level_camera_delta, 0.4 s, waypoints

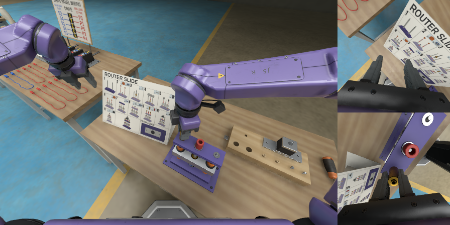R 51 390 236, 0 100 0, 20 0 -98, 23. L -331 322 418, -6 94 34, 98 0 18, 51. Base. Head 0 50. Camera 637, 0 77 64, 100 0 0

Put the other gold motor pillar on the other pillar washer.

R500498500500501500515 B500500500
